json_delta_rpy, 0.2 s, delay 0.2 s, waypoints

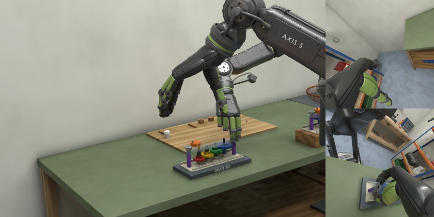R 399 -215 940, 1 0 -100, -41 91 0, 31, tips 15 24 124, 24 70 126, 7 70 125, -10 41 66, -21 39 59. L 313 475 1224, 0 0 -100, -100 0 0, 96, tips 15 12 123, 21 -106 124, 4 -106 125, -13 -107 122, -28 -104 102. Base. Camera 6 1472 1517, 34 -90 -26, -94 -34 -6

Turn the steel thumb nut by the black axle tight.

{"right": {"position": {"x": -1.4, "y": 0.6, "z": 0.7}, "rotation": {"roll": 0.0, "pitch": 0.1, "yaw": 14.8}, "thumb": {"thumb_x": -0.1, "thumb_y": -0.1, "thumb_z": 0.0}, "index": {"index_x": -0.1, "index_y": 0.4, "index_z": 0.2}, "middle": {"middle_x": 0.0, "middle_y": 0.7, "middle_z": 0.1}, "ring": {"ring_x": 0.0, "ring_y": -0.1, "ring_z": -0.4}, "little": {"little_x": 0.5, "little_y": 0.1, "little_z": -0.1}}, "left": {"position": {"x": -1.0, "y": 0.2, "z": 0.6}}, "base": {"forward": 0.2, "left": 0.0, "turn_left": 0.0}}
